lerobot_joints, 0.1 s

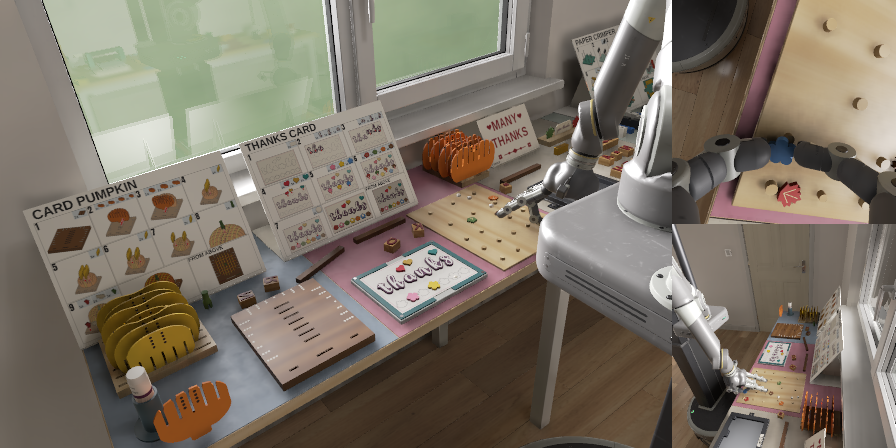R joints 55 47 16 123 6 16 -79, 424 -210 16, 14 21 -97, 92 34 21, 18, tips 0 -23 158, 30 114 166, 0 18 160, -30 115 165. Torso joints 782. Base. Camera -277 681 701, 78 -37 -51, -48 -87 -10
{"j1.pos": 54.7, "j2.pos": 47.0, "j3.pos": 16.4, "j4.pos": 122.9, "j5.pos": 6.3, "j6.pos": 16.2, "j7.pos": -78.6, "grip.pos": 12, "thumb_x.pos": 0.0, "thumb_y.pos": -23.0, "thumb_z.pos": 158.2, "index_x.pos": 30.3, "index_y.pos": 114.0, "index_z.pos": 165.7, "middle_x.pos": 0.0, "middle_y.pos": 18.2, "middle_z.pos": 159.6, "ring_x.pos": -30.3, "ring_y.pos": 115.0, "ring_z.pos": 164.8, "t1.pos": 781.5, "forward.pos": 0.0, "left.pos": 0.0, "turn_left.pos": 0.0}

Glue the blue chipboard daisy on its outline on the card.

{"j1.pos": 54.7, "j2.pos": 46.4, "j3.pos": 16.5, "j4.pos": 123.1, "j5.pos": 6.2, "j6.pos": 16.6, "j7.pos": -78.6, "grip.pos": 2, "thumb_x.pos": 0.0, "thumb_y.pos": -19.5, "thumb_z.pos": 156.8, "index_x.pos": 30.3, "index_y.pos": 106.6, "index_z.pos": 170.2, "middle_x.pos": 0.0, "middle_y.pos": 14.7, "middle_z.pos": 158.0, "ring_x.pos": -30.3, "ring_y.pos": 106.9, "ring_z.pos": 169.8, "t1.pos": 781.6, "forward.pos": 0.2, "left.pos": 0.0, "turn_left.pos": 0.0}
